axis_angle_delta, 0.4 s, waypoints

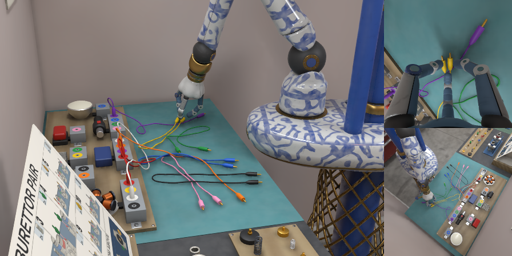R 439 -135 856, 28 -22 -93, -63 70 -35, 24, tips 0 -20 147, 18 10 147, -17 10 146. Base. Camera 351 1390 1476, 4 -91 -41, -100 -4 1

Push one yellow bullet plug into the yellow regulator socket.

position: 0.0 -0.6 0.3; rotation: 0.94 0.25 0.23 9.6; gripper: 2.4; index: -0.1 0.0 0.0; middle: 0.0 0.1 0.0
base: 0.0 0.0 0.0
